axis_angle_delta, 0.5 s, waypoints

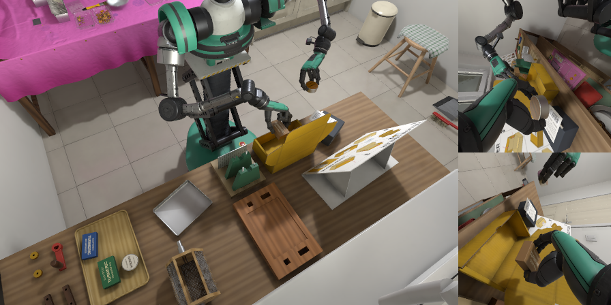R 478 11 986, 58 -1 -82, 1 100 0, 46, tips 15 15 124, 24 76 125, 6 76 125, -10 43 56, -22 41 51. L 353 278 989, 57 -1 -82, 1 100 0, 52, tips 15 -13 124, 23 -80 126, 6 -79 126, -10 -43 56, -22 -42 51. Base. Camera 966 -536 1883, -45 29 -84, 50 86 3

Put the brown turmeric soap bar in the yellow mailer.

right position: 1.9 0.1 -11.4; rotation: 0.28 -0.94 0.19 0.1; gripper: 3.1; thumb: 0.0 1.2 -0.1; index: -0.1 -0.6 -0.1; middle: -0.1 -0.5 -0.2; ring: 0.0 -0.1 0.0; little: 0.0 0.0 0.0
left position: 0.0 0.0 0.0; gripper: 3.7; thumb: -0.1 -1.3 -0.1; index: -0.1 0.6 0.0; middle: 0.1 0.6 -0.2; ring: 0.0 0.0 0.0; little: 0.1 0.0 0.1
base: 0.0 0.0 0.0
